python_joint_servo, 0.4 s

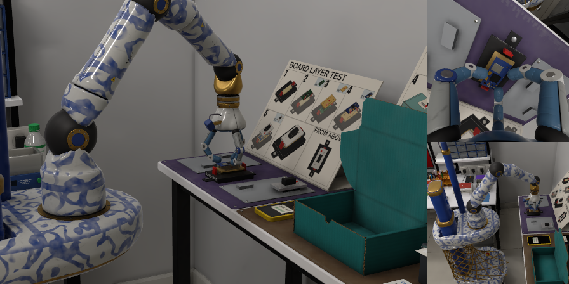R joints 6 28 18 103 -15 53 -65, 508 48 36, -2 -6 -100, 11 99 -6, 37, tips 0 -27 133, 22 14 132, -22 14 132. Torso joints 475. Camera -503 -1417 558, 53 81 -25, 84 -55 1
arm.servo_j([0.108, 0.490, 0.316, 1.793, -0.255, 0.924, -1.128])
arm.gripper.move(0.037)
arm.move_thumb(0.000, -0.027, 0.133)
arm.move_index(0.022, 0.014, 0.132)
arm.move_middle(-0.022, 0.014, 0.132)
torso.move(0.475)

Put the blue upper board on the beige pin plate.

arm.servo_j([0.106, 0.499, 0.313, 1.798, -0.260, 0.910, -1.124])
arm.gripper.move(0.023)
arm.move_thumb(0.000, -0.024, 0.132)
arm.move_index(0.022, 0.011, 0.132)
arm.move_middle(-0.021, 0.012, 0.131)
